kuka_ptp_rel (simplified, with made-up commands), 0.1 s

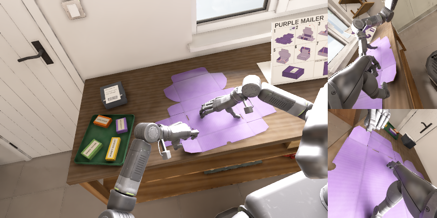R joints 56 29 -47 96 65 -72 -17, 526 -69 -3, 1 1 -100, 45 89 2, 96, tips 15 -37 105, 21 130 107, 4 132 107, -13 131 105, -31 125 83. L joints 50 48 -41 107 95 -70 -43, 445 134 35, 2 -20 -98, -10 98 -20, 27, tips 16 -18 106, 16 -77 108, 6 -44 75, -10 -40 66, -22 -39 60. Torso joints 196. Base. Camera 37 274 770, 65 -12 -75, -33 -93 -14

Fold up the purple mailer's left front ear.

L: PTP_REL {A1 -1.36, A2 -0.19, A3 0.27, A4 -0.08, A5 0.33, A6 1.27, A7 -1.13}
L: GRIP(29.0)
